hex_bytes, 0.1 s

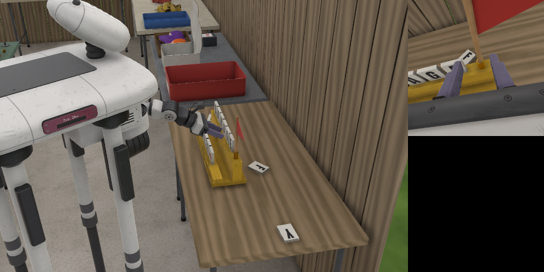R 47 876 1517, 86 50 10, 12 -1 -99, 44. Base. Camera 1120, -1 51 86, 100 2 0

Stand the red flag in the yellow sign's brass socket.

84880075B80080080098C800800800
